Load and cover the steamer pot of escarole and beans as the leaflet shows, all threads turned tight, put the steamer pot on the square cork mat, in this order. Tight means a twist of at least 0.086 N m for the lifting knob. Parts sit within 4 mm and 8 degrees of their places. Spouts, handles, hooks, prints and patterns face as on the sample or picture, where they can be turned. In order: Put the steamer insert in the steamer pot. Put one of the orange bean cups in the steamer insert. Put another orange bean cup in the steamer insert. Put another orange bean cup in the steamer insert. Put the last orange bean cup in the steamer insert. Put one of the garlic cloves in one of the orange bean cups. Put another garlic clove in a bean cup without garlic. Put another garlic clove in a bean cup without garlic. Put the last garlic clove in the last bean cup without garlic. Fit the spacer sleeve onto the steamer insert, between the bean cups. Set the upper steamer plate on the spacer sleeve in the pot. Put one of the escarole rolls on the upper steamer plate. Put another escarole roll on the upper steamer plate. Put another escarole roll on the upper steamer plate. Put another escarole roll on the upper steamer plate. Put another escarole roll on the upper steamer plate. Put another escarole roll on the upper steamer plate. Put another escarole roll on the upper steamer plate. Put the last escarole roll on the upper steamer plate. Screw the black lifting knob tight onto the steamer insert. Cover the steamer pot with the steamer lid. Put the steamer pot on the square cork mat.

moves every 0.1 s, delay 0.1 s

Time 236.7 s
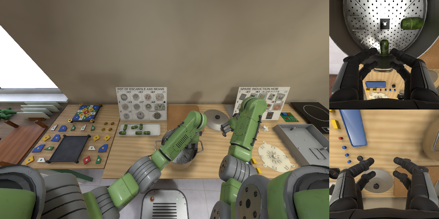C550 R602660336500600500400500500043t518470646i518530646m482530646r482470646e565617271 L539667324508600500498500600030t518522646i518477647m482477646r482522646e480621271 E500549

L472498513
L461499519
L455499521
L452499523
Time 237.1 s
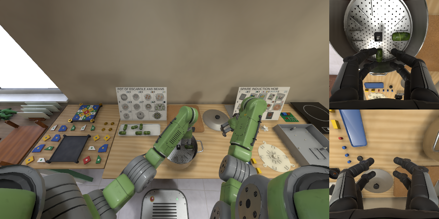C550 R602660336500600500400500500043t518470646i518530646m482530646r482470646e565617271 L526666330508600500498500600030t518522646i518477647m482477646r482522646e473622272 E500549

L451500523
L451500523
L452500523
L451500523501499501500
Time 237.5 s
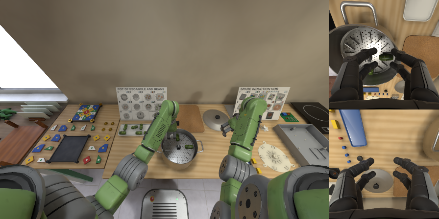C550 R603660336500600500400500500043t518470646i518530646m482530646r482470646e565617271 L506666341508600500498501600030t518522646i518477647m482477646r482522646e465621274 E500549

L451499523
L451499524
L451500524
L453504523
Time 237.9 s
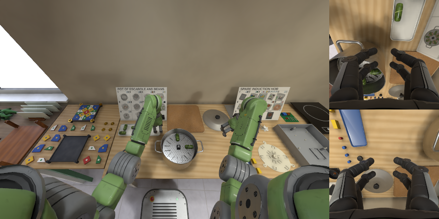C550 R603660336500600500400500500043t518470646i518530646m482530646r482470646e565617271 L484666351508600500498500600030t518522646i518477647m482477646r482522646e459620279 E500549

L458514520
L466526516e490504510
L478535509
L490539503
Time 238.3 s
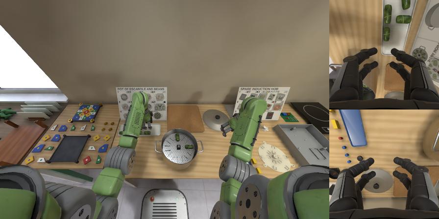C550 R603660336500600500400500500043t518470646i518530646m482530646r482470646e566617271 L467677360507600500498500600030t518522646i518477647m482477646r482522646e455621284 E500549

L497532500
L500520499
L500509499
L500503498
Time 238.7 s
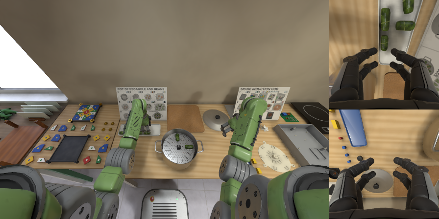C550 R603660336500600500400500500043t518470646i518530646m482530646r482470646e565617271 L466687361507600500498500600030t518522646i518477647m482477646r482522646e454625283 E500549

hold
hold
L498505499
L496512499500499500500
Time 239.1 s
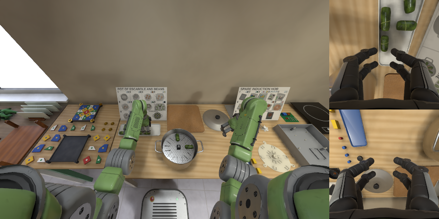C550 R603660336500600500400500500043t518470646i518530646m482530646r482470646e565617271 L466687361507600500498500600030t518522646i518477647m482477646r482522646e454626283 E500549

L494520499500497500500
L493525499500497500500
L494523499501498500500
L497519499501499500500
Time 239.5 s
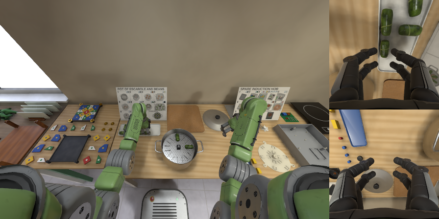C550 R603660336500600500400500500043t518470646i518530646m482530646r482470646e565617271 L464698361507600500494500600030t518522646i518477647m482477646r482522646e453629283 E500549

L499515498
L499511498
L499506499
L500502499
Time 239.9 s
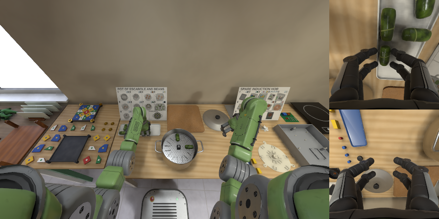C550 R603660336500600500400500500043t518470646i518530646m482530646r482470646e565617271 L464703360507600501494500600030t518522646i518477647m482477646r482522646e453630283 E500549

hold
Lt500498500i500503500m500502500r500499500
L499499499t500495500i500505500m500504500r500496500
Li500505500
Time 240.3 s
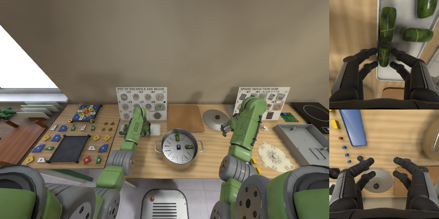C550 R603660336500600500400500500043t518470646i518530646m482530646r482470646e565617271 L464703360507600501494500600026t518521646i518479647m482479646r482521646e453630283 E500549

Li500504500m500504500
Li500504499m500502500
Lt500495498i500508497m500506498r500495498
L499499499i500507497m500505498
